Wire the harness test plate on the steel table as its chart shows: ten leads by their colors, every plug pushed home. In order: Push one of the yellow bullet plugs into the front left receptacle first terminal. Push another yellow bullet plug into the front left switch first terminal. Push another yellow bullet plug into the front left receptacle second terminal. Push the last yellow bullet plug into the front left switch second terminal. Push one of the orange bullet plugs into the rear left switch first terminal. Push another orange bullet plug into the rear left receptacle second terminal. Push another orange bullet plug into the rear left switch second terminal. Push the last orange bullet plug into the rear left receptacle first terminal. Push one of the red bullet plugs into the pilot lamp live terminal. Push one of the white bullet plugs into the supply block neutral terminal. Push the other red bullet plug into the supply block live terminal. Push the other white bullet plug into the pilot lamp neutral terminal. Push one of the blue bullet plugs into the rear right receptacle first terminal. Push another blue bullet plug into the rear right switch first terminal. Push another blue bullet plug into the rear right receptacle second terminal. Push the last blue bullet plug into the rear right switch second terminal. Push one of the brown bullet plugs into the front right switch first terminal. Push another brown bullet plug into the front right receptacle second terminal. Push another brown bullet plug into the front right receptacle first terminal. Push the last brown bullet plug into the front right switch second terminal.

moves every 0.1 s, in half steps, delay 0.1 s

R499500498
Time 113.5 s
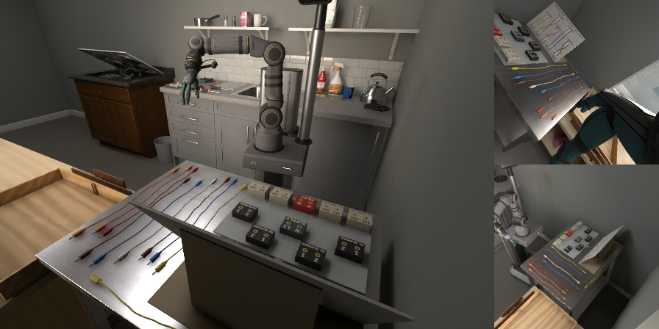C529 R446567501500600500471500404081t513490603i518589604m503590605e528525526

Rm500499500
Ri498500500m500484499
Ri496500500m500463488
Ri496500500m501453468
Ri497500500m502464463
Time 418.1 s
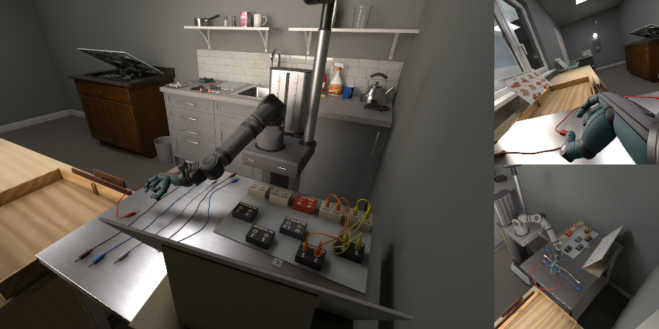C529 R426616403437547438430500571015t514520591i515558591m505536562e523566468

Rt500499500
Rt500503499i501495499m500500498
Rt500501500i500500501m499500500
Rt500503499i500497499m500500499
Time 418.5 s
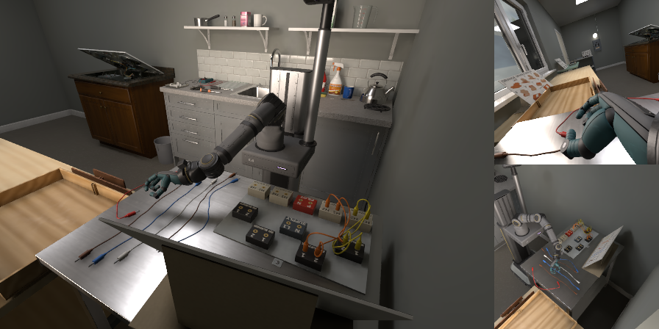C529 R426615403437547438430500571010t514522590i515554591m505537561e523566468

Rt500500501i499502500m500500501 B501501500
B506507500
Ri500502501 B516518500
B527530500
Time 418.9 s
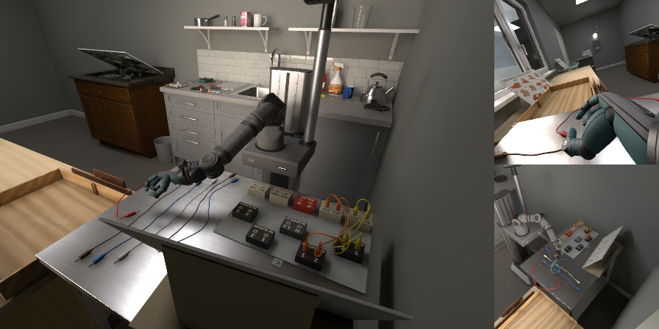C529 R427615400437547438430501571011t514523591i514556591m505536562e525566464

Rt500500499 B535538499
B536540499
B532536500
B523526500
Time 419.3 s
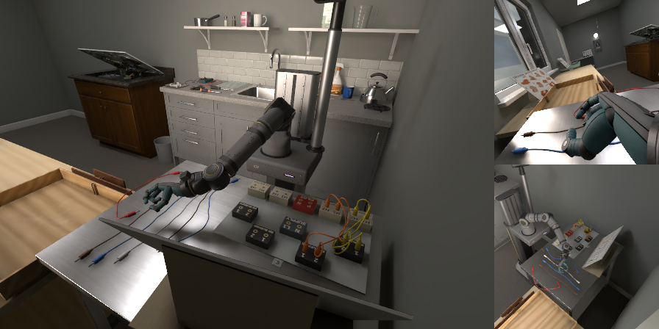C529 R434616382437547438430500571011t514523590i515556592m505536562e532566446

B512513500
hold
hold
hold
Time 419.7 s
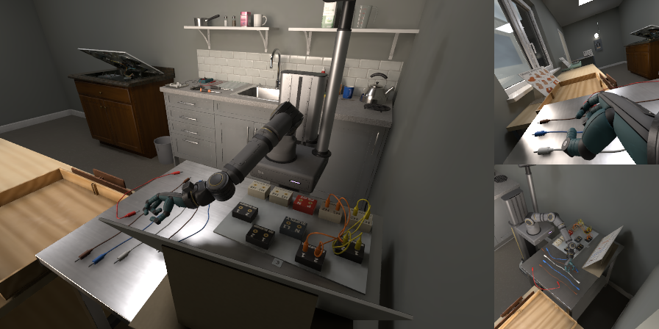C529 R436615377437547438430500571011t514523590i515556592m505536562e533566441

hold
hold
hold
R498492504502500499500
R500484510504500495500
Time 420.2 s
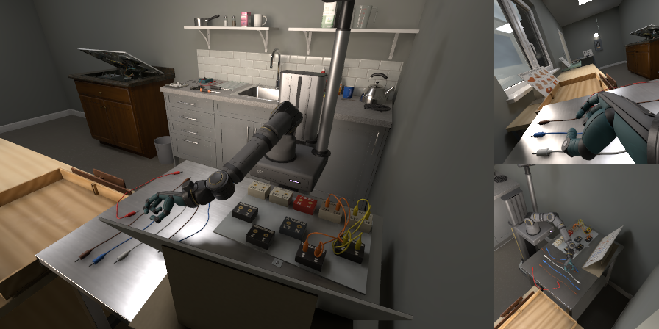C529 R436615377437547438430500571011t514523590i515556592m505536562e533566441

R498472528508502487500
R497466551515506477500
R494470581525508462500
R494478608533512449500
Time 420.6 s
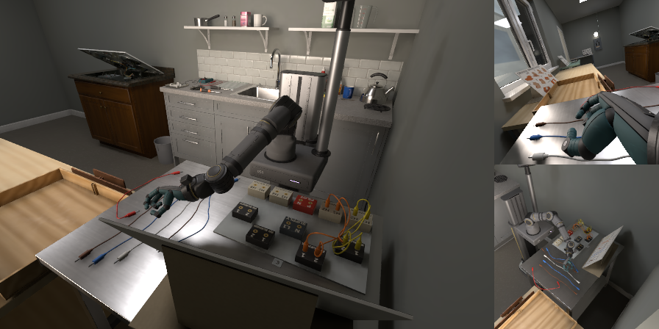C529 R436611383441557443432502573011t514523590i515556592m505536562e531557446

R492486636542514435500
R493490658550516422500e420434587
R492492673554516414500e405456588
R491492682558516409500e398482578
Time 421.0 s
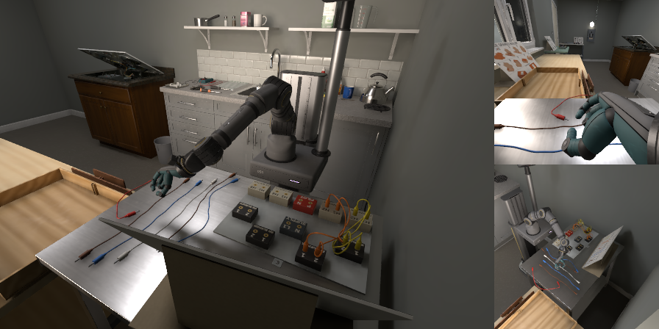C529 R435611404460583462439506579011t514523590i515556592m505536562e519546459

R490492685558516409500e395510566
R488494686558518409500e396536548
R488500679555518411500
R490504667552518418500
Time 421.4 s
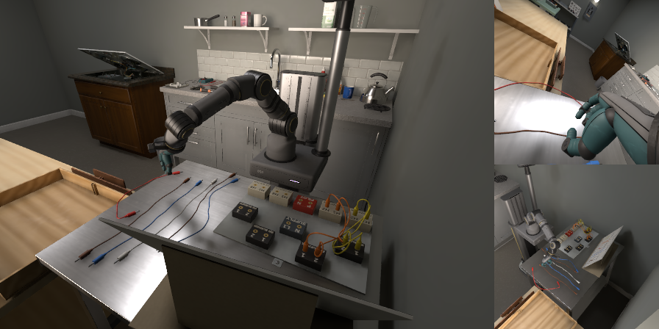C529 R434610437509600498451506587011t514523590i515556592m505536562e504548468

R492518643545516428500
R494532618537512441500
R495550585528510457500
R498562558519506472500
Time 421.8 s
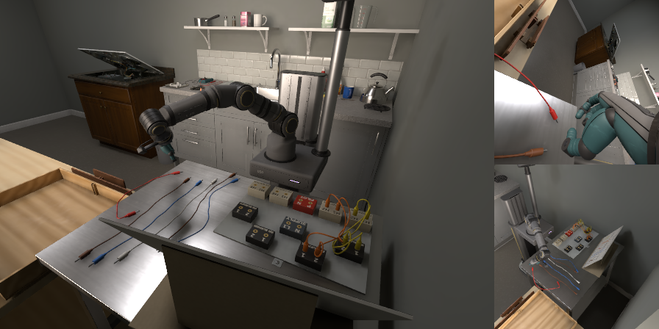C529 R434614458543589517460502591011t514523590i515556592m505536562e492560470

R499558533511504485500
R499544516
R499526506
hold
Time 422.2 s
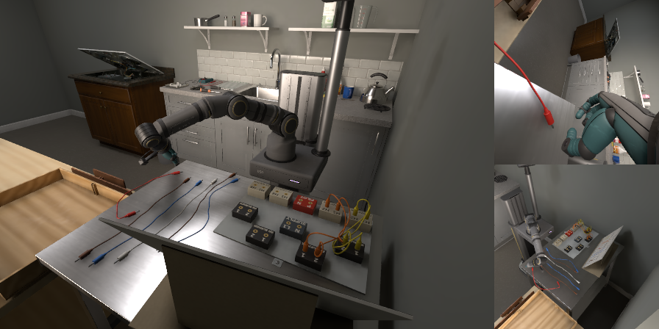C529 R434622463549585520461501592011t514523590i515556592m505536562e489565470

hold
hold
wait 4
R498510497
R495524496
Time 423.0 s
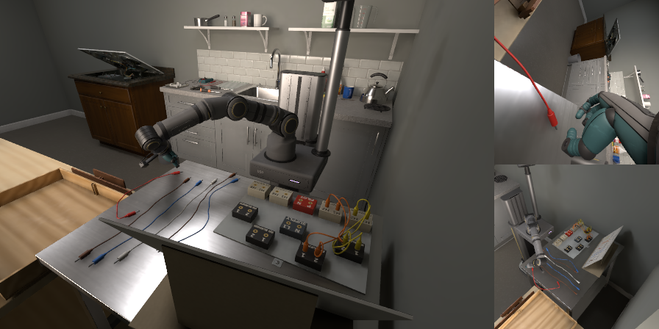C529 R434622463549585520461501592011t514523590i515556592m505536562e489565470

R494542495503502500500
R494552495
R495550496
R498540497t500502501i500497500
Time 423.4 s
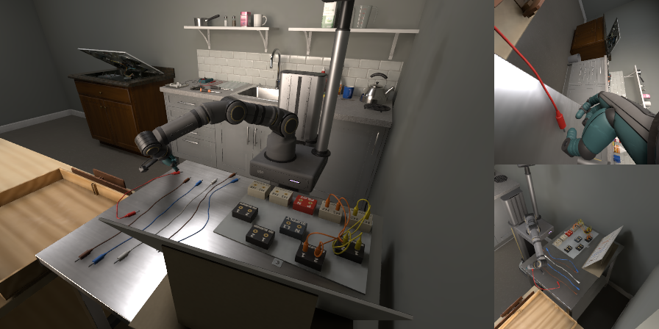C529 R433630462549585521462499593011t514523590i515556592m505536562e488571469

R497526500t500504501i500495500
R500516500t500504500i500495500
Rt500503500i500495500
Ri501495500
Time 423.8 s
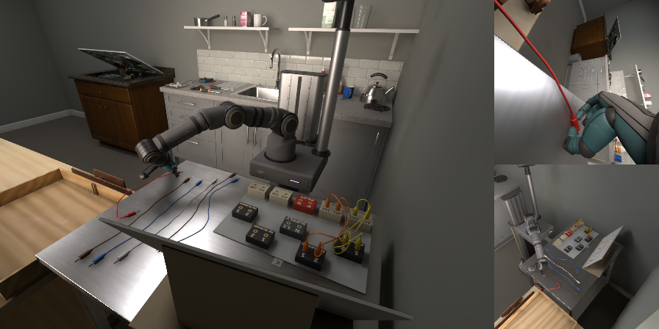C529 R433633462549585521462499593005t514526591i515552592m505536562e487573468

Rt500502500i500495500
Rt500502500i500495500
Rt501501499i501497499
Rt501507496i501493496m500500498
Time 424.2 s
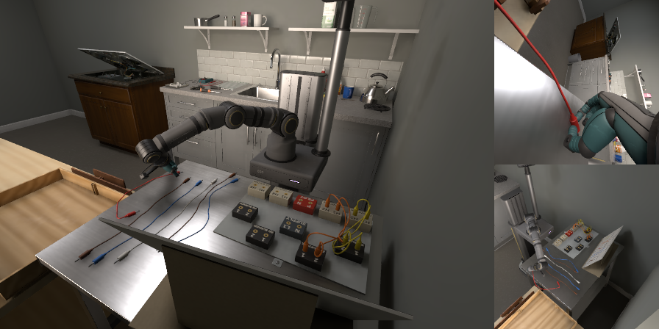C529 R433633462549585521462499593003t514527591i515549592m505536562e487573468

Rt502512493i503488492m500500497
Rt502513493i503487492
Rt502515492i503486491m500500497
hold
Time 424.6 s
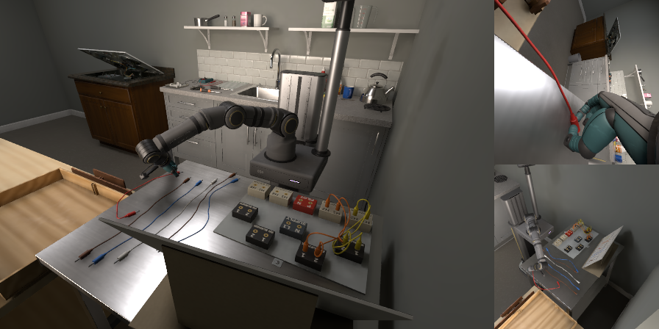C529 R433633462549585521462499593002t515528590i515548591m505537559e487573468

Rm500500497
hold
R499494498
R499480498498500501500m500500498
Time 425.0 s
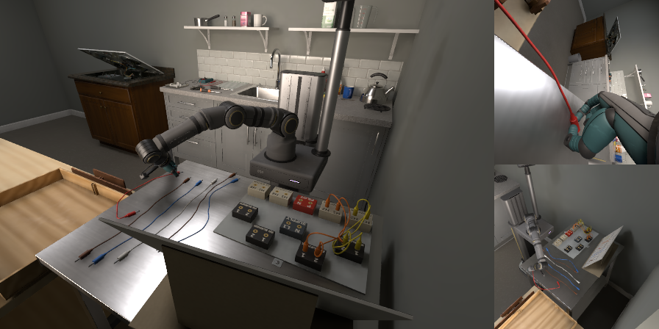C529 R433633462549585521462499593002t515528590i516548591m505537556e487573468

R500448500494500509500
R503406500489500523500t501510495i502489494m500500498
R505356504483498542500t501506497i501493497m500501498e567354528
R508310504476498559500e602330545
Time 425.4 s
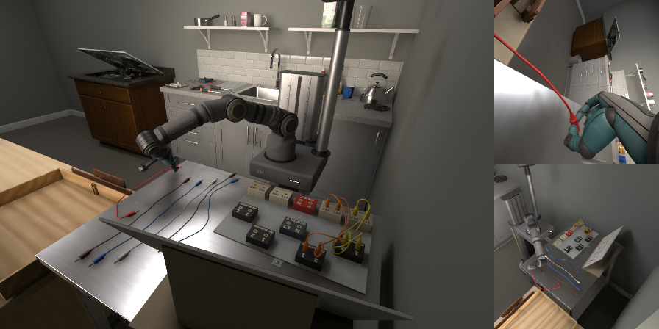C529 R432618462536592515462500592002t515528590i515548592m505537553e491561471

R511276505467500578500e634324563
R514262505461500592500t500506497
R512274499456500603500
R504304485455498609500
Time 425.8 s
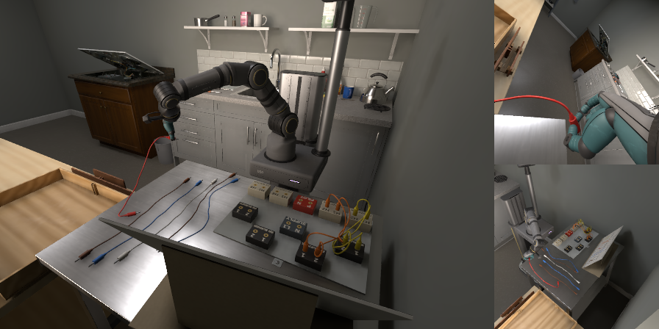C529 R433586462494600497461500592002t515528590i516548592m505538553e514534482

R491348460455500609500
R473394431457500608500
R455434397458498599500t501507497i502493496
R439460367463498586500t501509496i502491495
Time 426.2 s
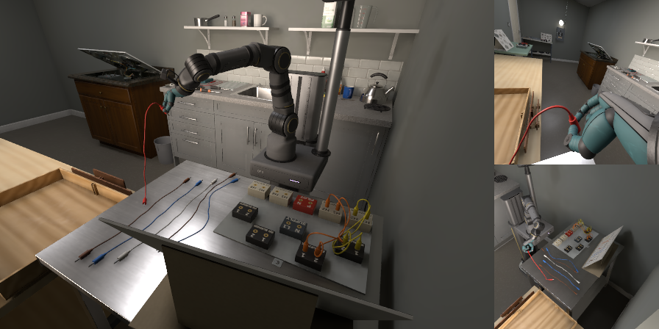C529 R428564452440576475461500592002t515528590i516547592m505538553e528527490

R431470350469498567500t501510495i501490494
R428470349479498547500t502512494i501489493
R435464369488498531500t502513493i500488492
R447462395t503514493i501486491
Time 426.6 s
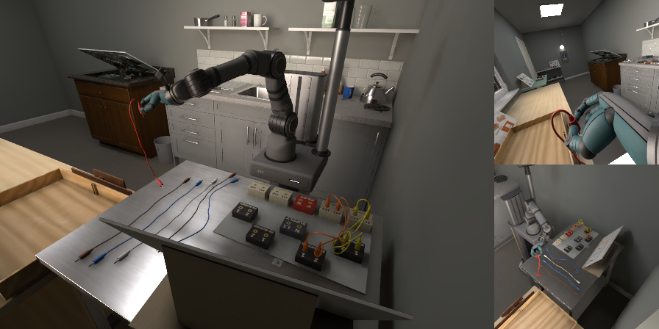C529 R416557427420549465460500592002t514528590i515547592m505538553e520533478

R461454429
R477444458498498504500t502514492
R491426477498494501500
R505402489498490501500
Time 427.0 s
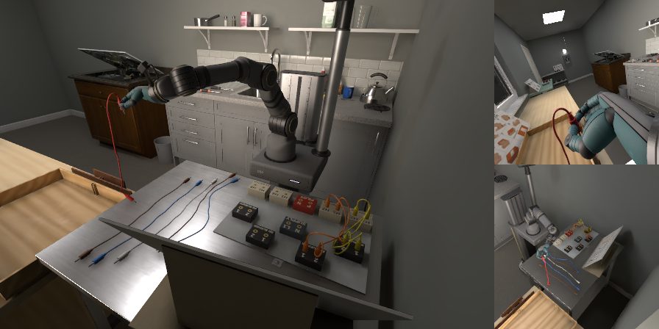C529 R412548419420547463459500591002t514528590i516547592m505538553e513540471

R523386488500486500500
R546380482500482500500
R572392470500478500500
R596412458500474500500t502513493i502488492
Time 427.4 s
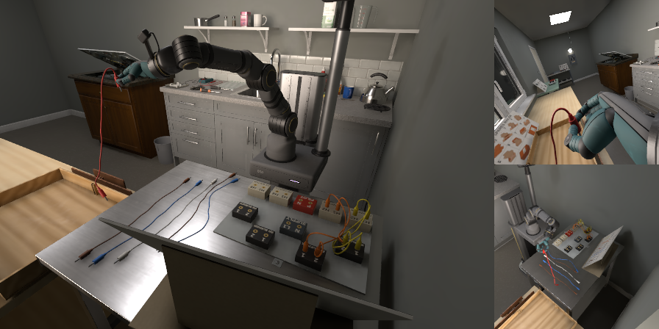C529 R420530416424547456450500587002t514528590i516547592m505538553e514539471

R620438448498470501500t502508496i502492495m500500499
R639466437498466501500t501506497i501493496
R653484432500466500500t501507497i500492495
R659494427500466500500t501509496i500491494
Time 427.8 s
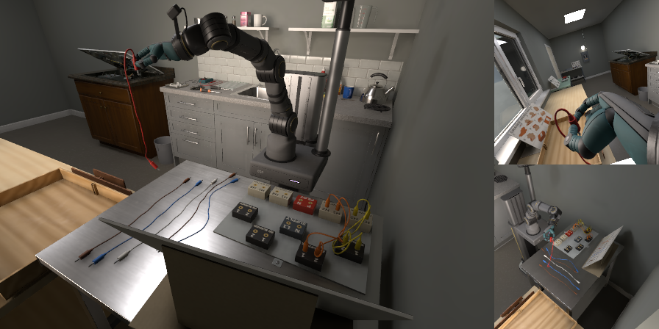C529 R442524405433547443435500576002t515528590i516547592m505538552e525532477

R659502427500470500500t502511495i502489493
R659508427500474500500t502513493i503488492
R649524432502480499500t502514492i503487491
R633546439502484499500t502515492
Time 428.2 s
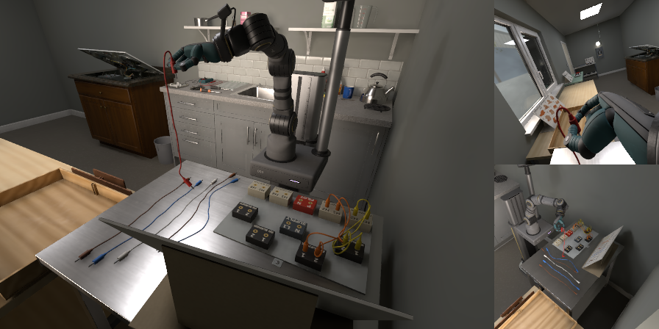C529 R468526394441547434425500566002t515528590i515547592m505538552e533529481

R609574449
R586600458499494498500t502513493i503488492
R563612472499496498500t502514493i503487492
R544608486t502515492i503486491
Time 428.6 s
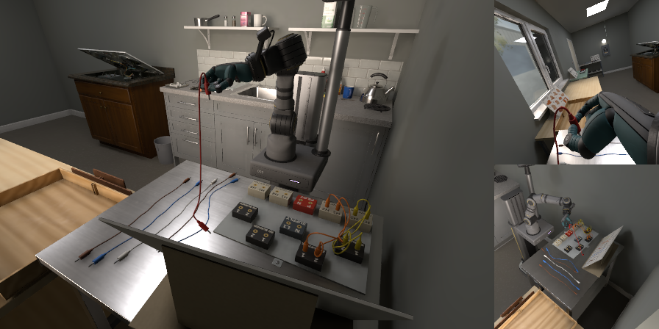C529 R481538388444546432423500564002t515528590i515547592m505538552e536528481

R546588502502496499500
R561560516502492499500
R594540531502488499500
R628532544500484500500
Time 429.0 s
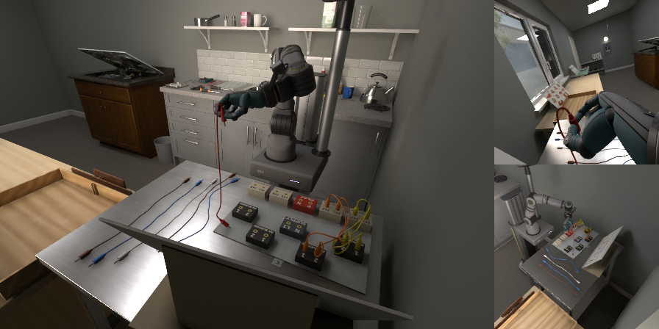C529 R491550389446547430420500561002t515528590i516547592m505538552e538527485

R648540551500478500500
R655558551500474500500
R649576550502470499500
R642590543502466499500
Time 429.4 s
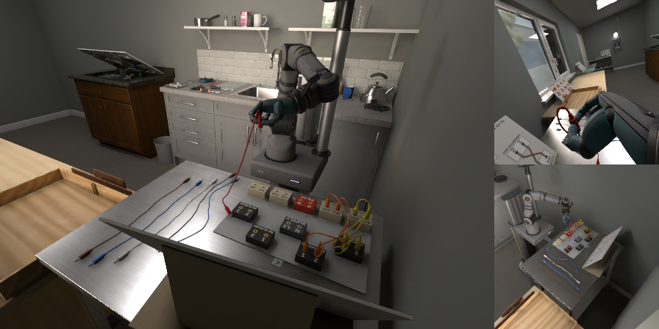C529 R518560398458546422412500548002t515528590i516547592m505538552e543525496

R637602539502466499500
R635614533500466497500
R630634530500470497500
R622654526502474499500
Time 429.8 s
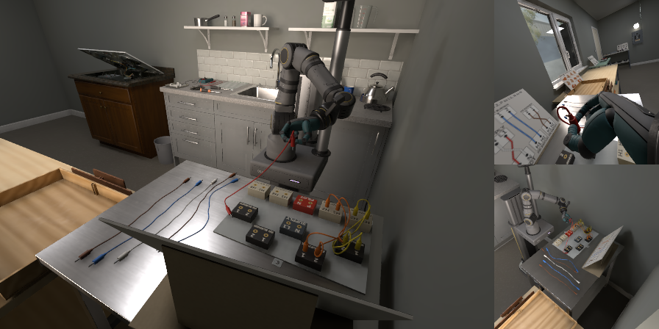C529 R540579403473546416405500531002t515528590i516547592m505538552e545525498

R602666522502478499500
R579666517502482499500
R550652511
R526630506502492499500
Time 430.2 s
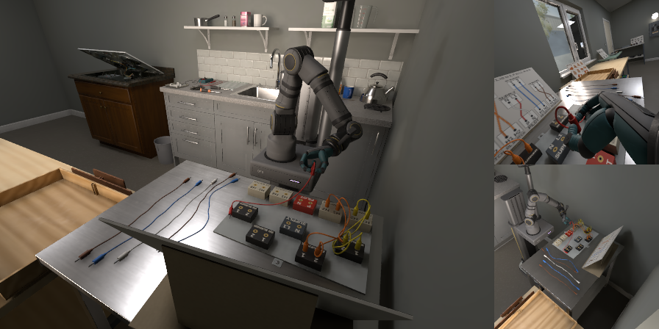C529 R553602406480546414403500523001t516528590i516547592m505538552e547529480

R510600503
R501568502t501513494i503488492
R496540501t500508496i502491494
Rt500506498i502494496
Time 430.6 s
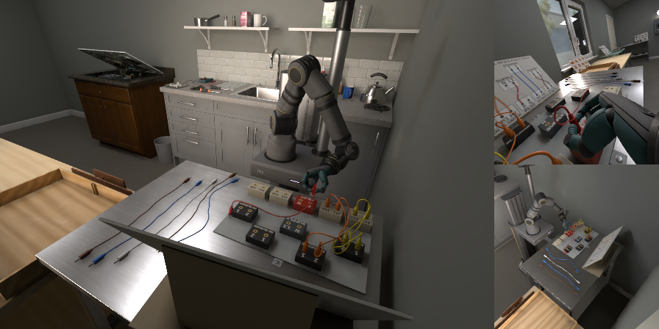C529 R554616406481547414402500521002t515528590i517547592m505538552e549535468

hold
hold
R498500501t501506497
hold
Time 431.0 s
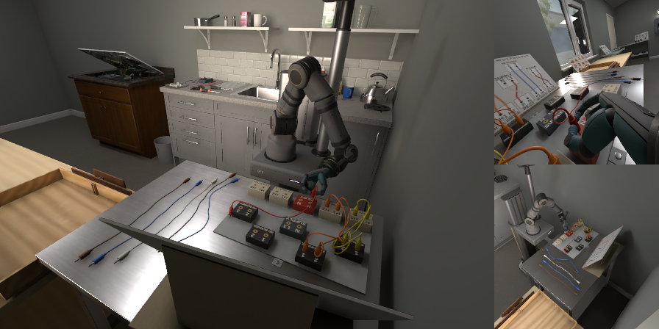C529 R554617406482547414402500521002t515528590i517547592m505538552e549535468

hold
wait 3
R497508500497500500500
R497518500496500501500
R497522500
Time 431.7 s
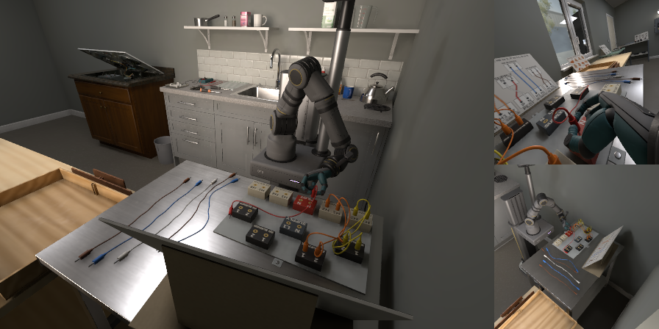C529 R554617406482546413402500521002t515528590i517547592m505538552e550536467

R497518500
R496512501
R493508500
hold
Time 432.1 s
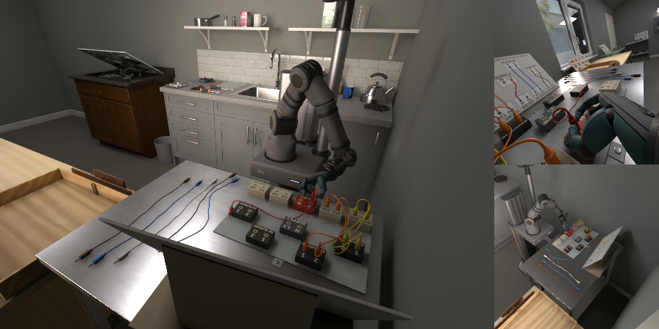C529 R554620406481545413402500521002t515528590i517547592m505538552e550537464

hold
hold
hold
Rt502508497i500492495
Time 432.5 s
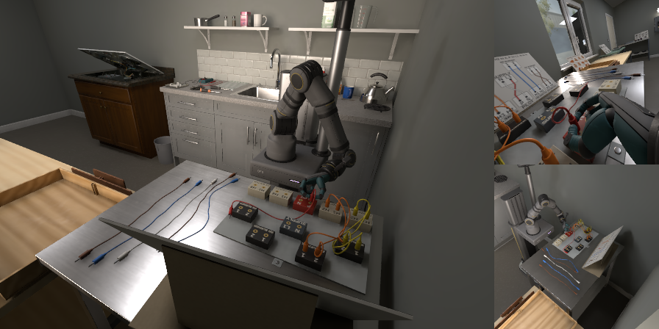C529 R553621406481545413402500521002t515528590i517547591m505538552e550538464

Rt502509496i500490494
Rt502511495i501489493
R498500501t501510496i500490494
Rt501506497i499493496
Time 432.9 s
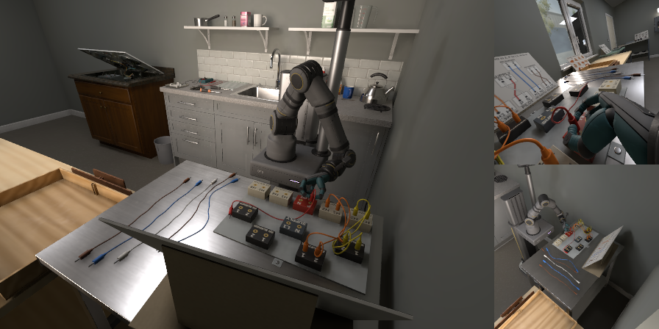C529 R553621406481545413402500521002t516528590i516547591m505538552e550538464

Rt501508496i501492495
Rt501506497i500493496
Rt501508497i501492495
hold
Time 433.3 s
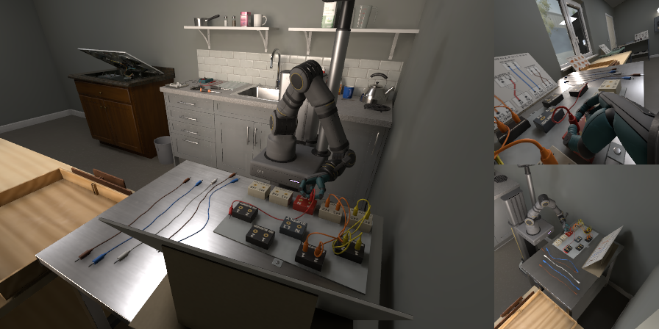C529 R553621406481545413402500521002t516528590i516547592m505538552e550538464

Rt501507497
Rt501509496i501491495
Rt501510496i502490494
Rt501512495i502488493
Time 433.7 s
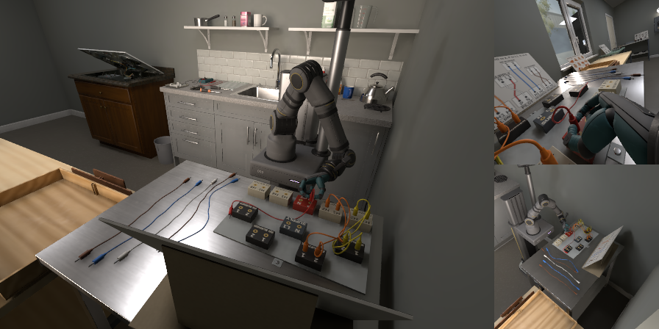C529 R553621406481545413402500521002t516528590i515548592m505538552e550537464

Rt502513494i503487492
Rt502514492i503486490
R497500500t501510495i501489493
Rt501511494i502488492
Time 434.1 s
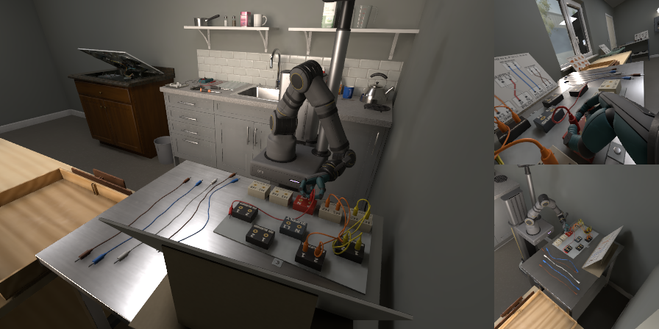C529 R553621406481545413402500521002t516528590i515548592m505538552e550537464

Rt502513493i503487491
Rt502514492i503486490
hold
hold
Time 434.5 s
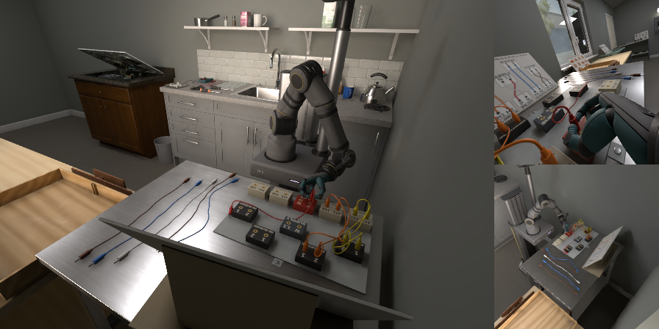C529 R553621406481545413402500521002t516528590i516548592m505538552e550538464

hold
R500504500t502516491i504484489
R503506500t502518489i504483487
R503506500506500498500i504482487
R503506500514500495500
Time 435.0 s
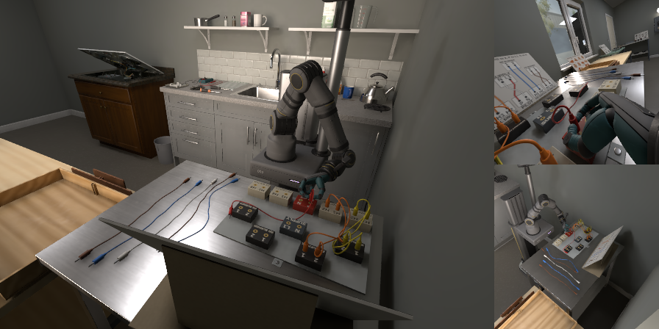C529 R553621406481545413402500521002t516528590i516548592m505538552e550538464

R503504500520500493500
R501502502521500495500
R501502502516500498500
R501506502510500503500
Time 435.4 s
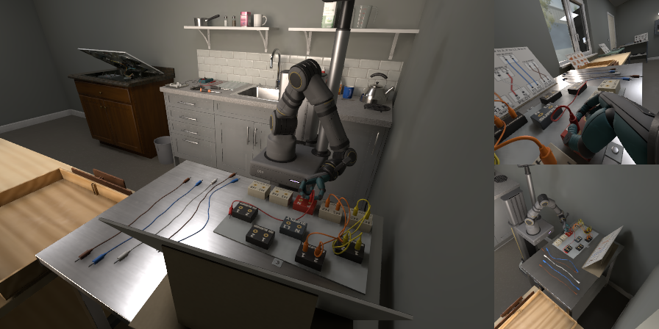C529 R553622406482553417402500521002t516529590i516548592m505538552e549536466

R501506502506500505500
R501508502503500508500
R501508502503500508500
R501510502503500508500
